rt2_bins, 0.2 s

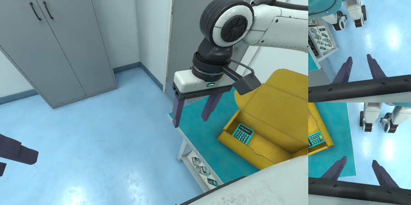R 326 -213 170, 0 0 -100, 10 99 0, 86. L 317 197 232, 5 -14 -99, 0 99 -14, 50. Base. Head -20 46. Camera 146 -27 485, 65 -24 -72, -34 -94 0

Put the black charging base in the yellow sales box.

0 128 128 128 128 128 128 83 128 127 128 128 128 128 156 129 128 109 128 128
